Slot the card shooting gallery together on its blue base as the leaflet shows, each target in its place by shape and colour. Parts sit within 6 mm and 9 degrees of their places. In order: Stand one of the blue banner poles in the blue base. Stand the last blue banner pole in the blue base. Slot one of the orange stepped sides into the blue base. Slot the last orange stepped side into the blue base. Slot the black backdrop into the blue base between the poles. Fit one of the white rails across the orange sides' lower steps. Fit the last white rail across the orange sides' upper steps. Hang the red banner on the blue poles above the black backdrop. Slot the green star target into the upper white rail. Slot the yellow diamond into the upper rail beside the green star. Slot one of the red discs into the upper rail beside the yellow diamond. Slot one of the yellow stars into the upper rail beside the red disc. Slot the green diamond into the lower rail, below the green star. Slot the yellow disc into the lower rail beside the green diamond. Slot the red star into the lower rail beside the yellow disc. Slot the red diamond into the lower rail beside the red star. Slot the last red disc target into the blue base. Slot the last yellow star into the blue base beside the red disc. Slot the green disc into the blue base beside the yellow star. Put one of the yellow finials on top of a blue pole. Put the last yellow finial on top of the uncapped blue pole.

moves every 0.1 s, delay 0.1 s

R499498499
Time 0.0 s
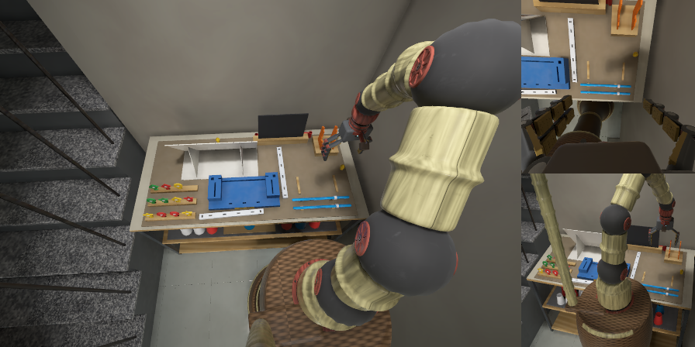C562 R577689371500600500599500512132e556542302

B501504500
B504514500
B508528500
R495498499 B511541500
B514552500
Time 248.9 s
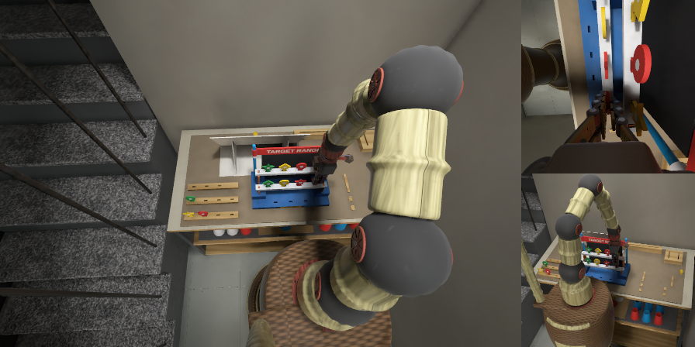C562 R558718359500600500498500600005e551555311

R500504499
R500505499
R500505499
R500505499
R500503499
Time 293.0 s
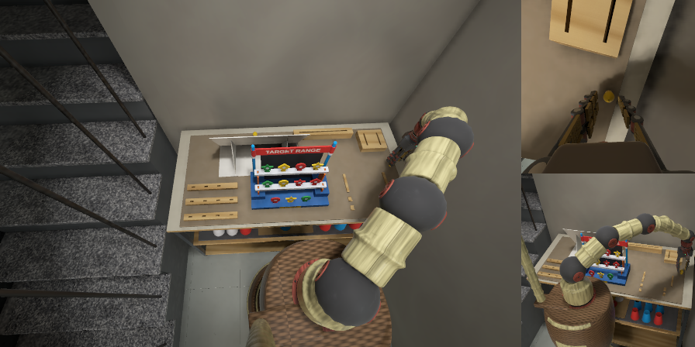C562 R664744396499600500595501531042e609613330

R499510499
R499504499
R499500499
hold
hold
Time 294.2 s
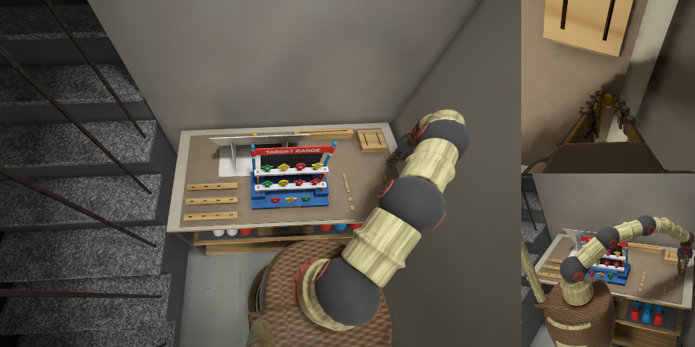C562 R664743396500600500595500531023e608611329

R487451496
R479448496
R469451495
R462457493
R457462492
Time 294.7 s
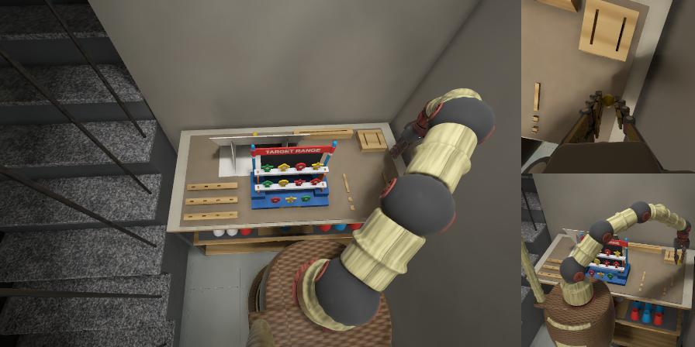C562 R653720394501600501595499532023e600588326

R453465492
R452467491
R451468491
R452467491
R452468491
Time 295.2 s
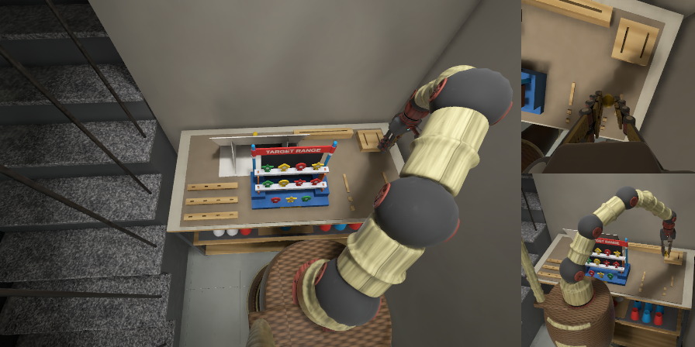C562 R630703391501600501595499532023e585568320

R452468492
R451468492
R451467492
R451467491
R452467491
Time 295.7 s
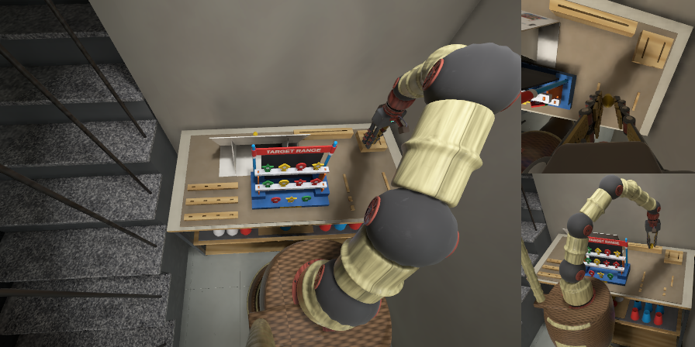C562 R607688388501600501595499532023e570553311

R452468491
R452468492
R452468492
R454468492
R456471492
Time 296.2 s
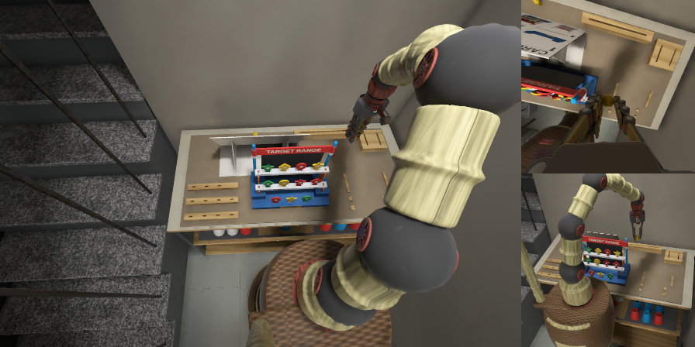C562 R584672385501600501595499532023e557542301

R463476493
R471483494
R481494497
R488505498
R494511499
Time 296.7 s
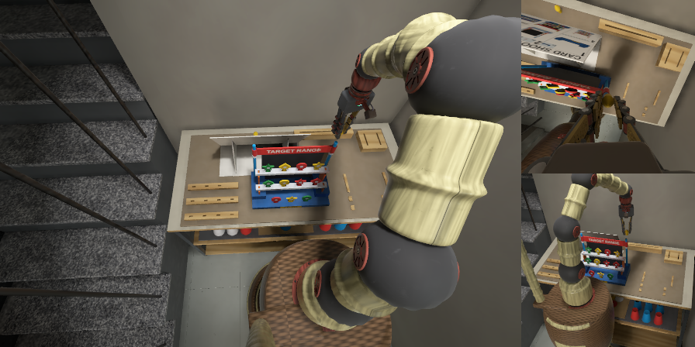C562 R571667383500600500595500532023e552539297

R498510499
R500505498
hold
hold
hold
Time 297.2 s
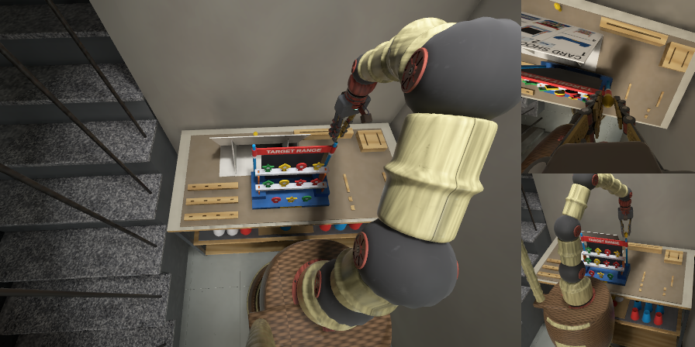C562 R570670383500600500595500531023e552540298

hold
hold
hold
R501499499
hold
hold
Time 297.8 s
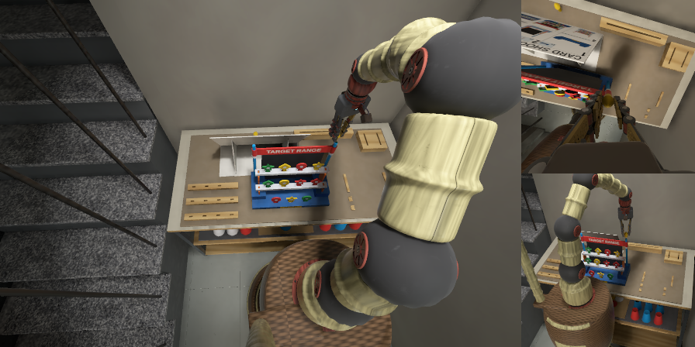C562 R571670383500600500595500532023e552540298

hold
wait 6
R500499497
R500499495
R501500493
R501499493
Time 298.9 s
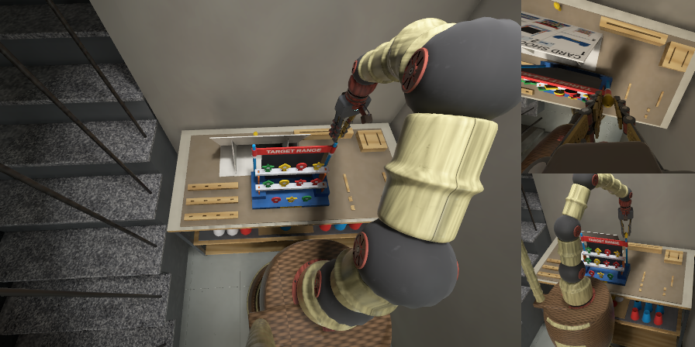C562 R571670382500600500595500531023e552540297

R501500494
R500502496
R500504497
R500505499
R500505499
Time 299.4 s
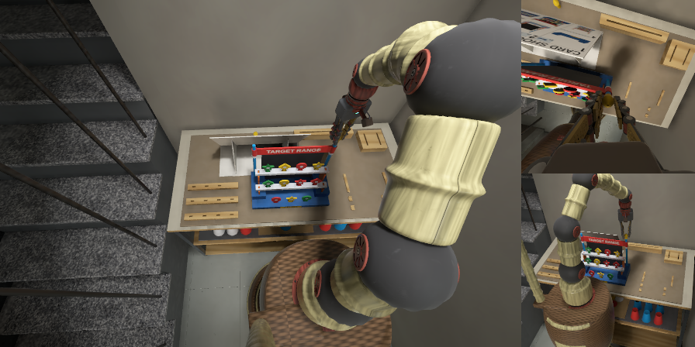C562 R571672380500600500595500531023e552540297

R499505499
R499504498
R499504498
R500504499
R500505499
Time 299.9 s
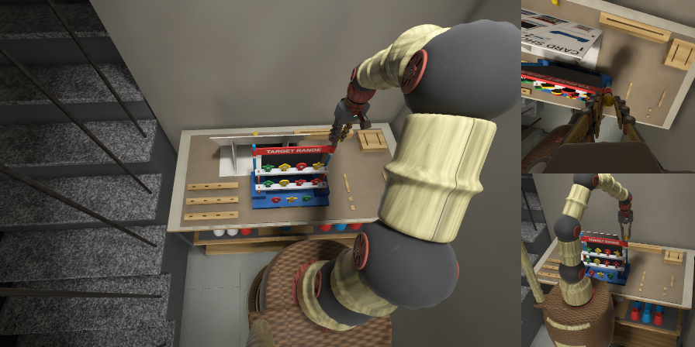C562 R571675380500600500595500531023e552541299

R500505499
R500498499
hold
R500497499
hold
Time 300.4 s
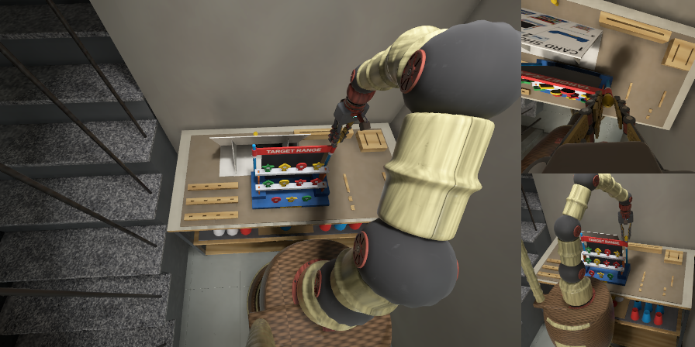C562 R571676381500600500595500531023e552541299

hold
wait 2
R499500499
R499503499
R500505498
R500505498
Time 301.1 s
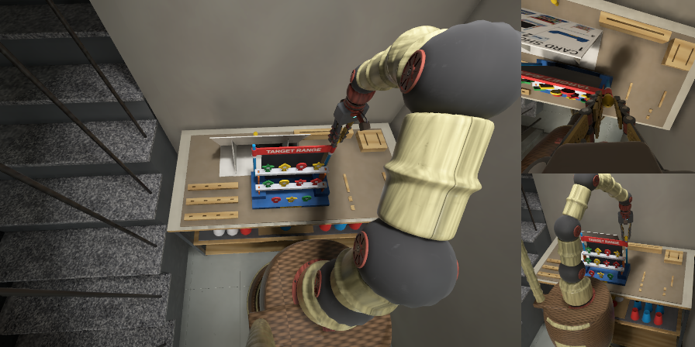C562 R571676381500600500595500531023e552541300

R500498499
hold
hold
hold
hold
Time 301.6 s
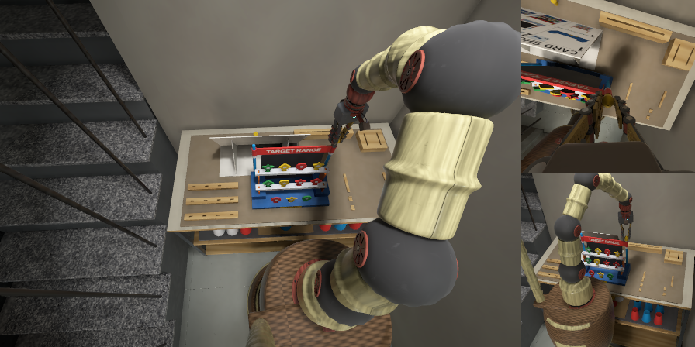C562 R571676381500600500595500531023e552541299

hold
R500499498500500500510
hold
hold
hold
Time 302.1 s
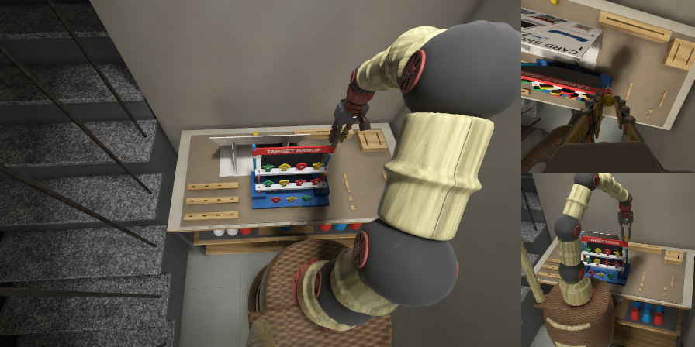C562 R571676380500600500595500531028e552541299

hold
hold
hold
hold
R499492499
R499484499
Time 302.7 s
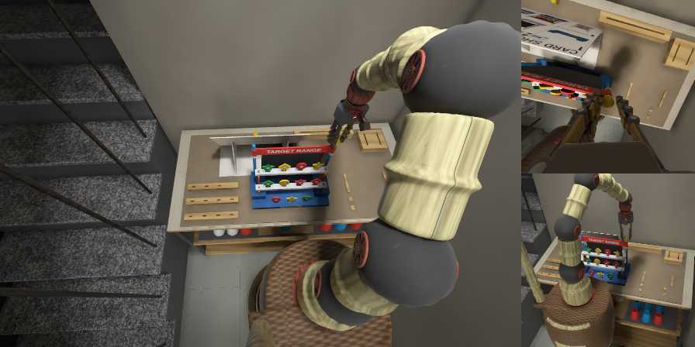C562 R571676380500600500595500531033e552541299

R499471499
R499463499500499500500
R495462503500497500500
R489470507500495500509
R480485515500492500500
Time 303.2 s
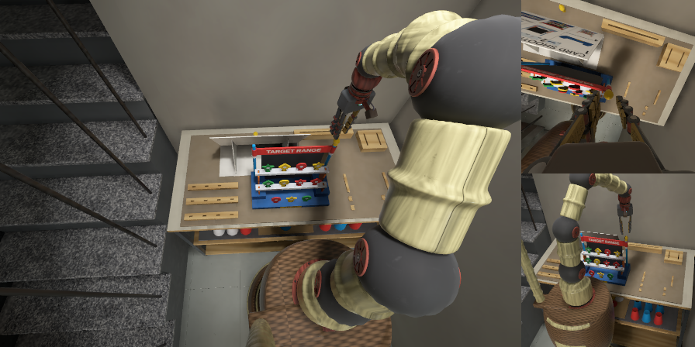C562 R569660382500600500594500535033e550537294

R474498522500489500500
R466512527499486500500
R462519531500484500500
R459523532500482500500
R459523531501482500500
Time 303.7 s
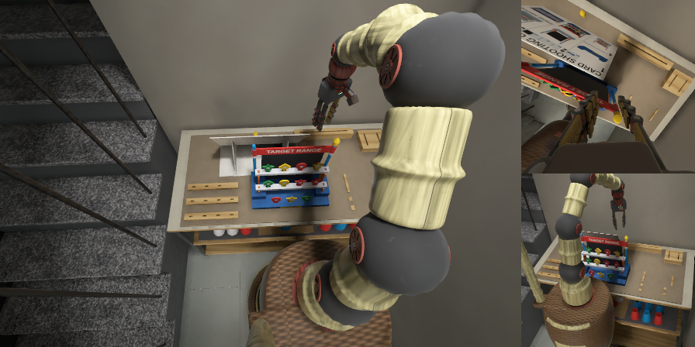C562 R553666396500600499582500557042e545543306

R460523531501482501500
R460523532501482501500
R460523533501482501500
R460524533501482501500
R460524533501482501500
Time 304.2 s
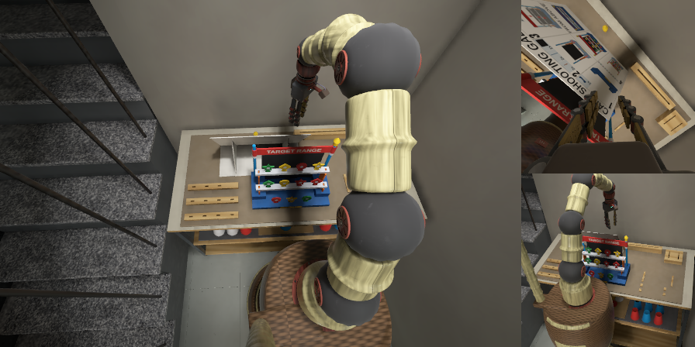C562 R533679413500600499561501580042e537555322

R460524532501482500500
R460523533502482500500
R460523532502482501500
R460523532501483501500
R461523533501483501500
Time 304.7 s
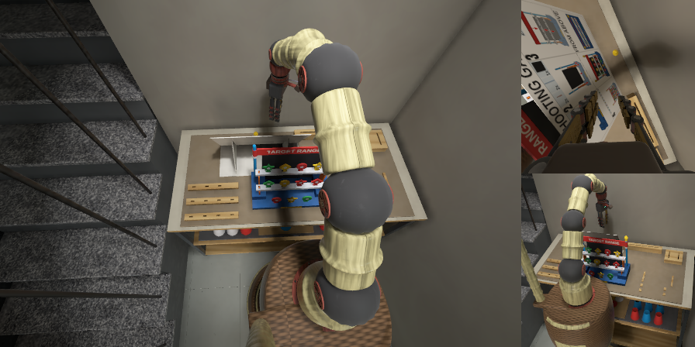C562 R512691430501600499534501594042e527572337

R461525533501483501500
R464528531502483501500
R468535527502485501500
R474542521501488501500
R483549514501492501500
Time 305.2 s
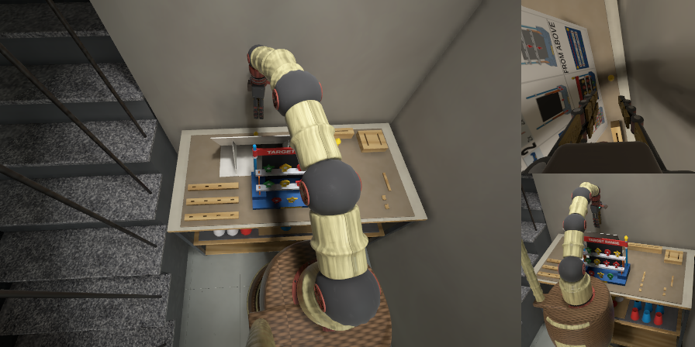C562 R495708444501600499507501600042e518598350

R492551508502495501500
R498546503
R501536500
R501524499501500500500
R501515499
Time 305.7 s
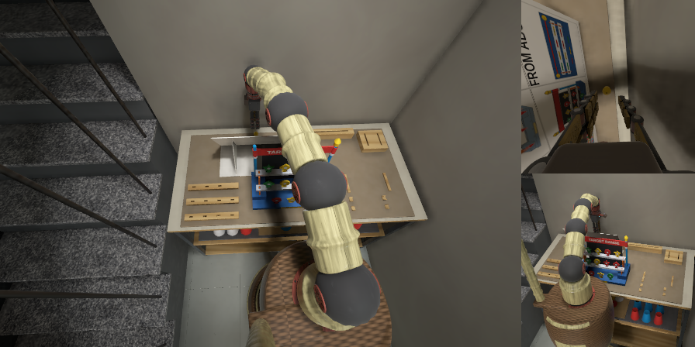C562 R492729447500600499503501600042e516614353

R501506499
R502501499
hold
hold
hold
hold
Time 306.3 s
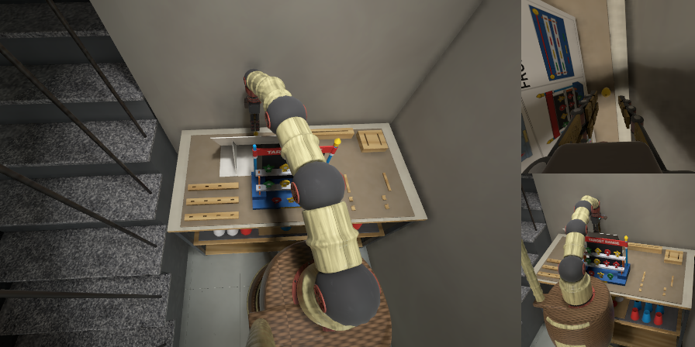C562 R492732447500600500503500600042e516616354

hold
R502497498
hold
hold
R502498498
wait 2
R502503497
R502509495
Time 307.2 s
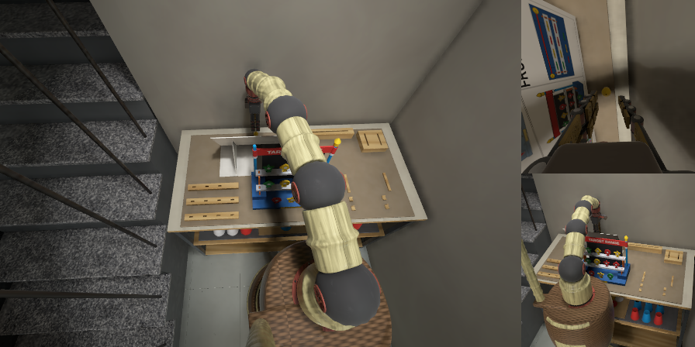C562 R493732447500600500503500600042e516616354

R503518494
R502522495
R502525496
R501524498500500501478
R501518499
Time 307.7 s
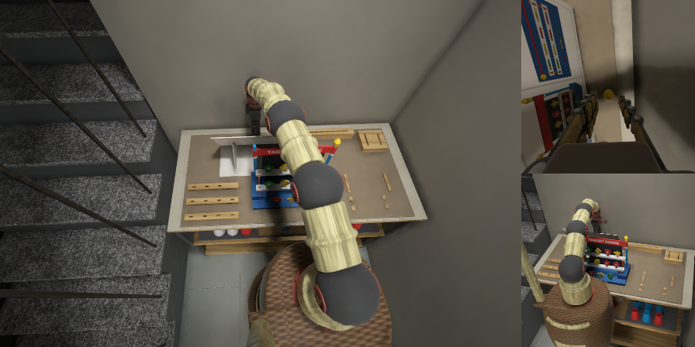C562 R493742445501600499503501600042e516623355

R502511499
R501503499501500500500
R501499498
hold
hold
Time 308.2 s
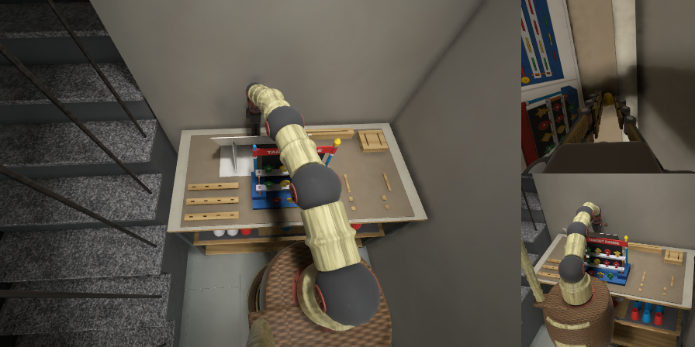C562 R493747445500600500503500600024e516626355

hold
hold
hold
R501492499
R501484499
R501469499
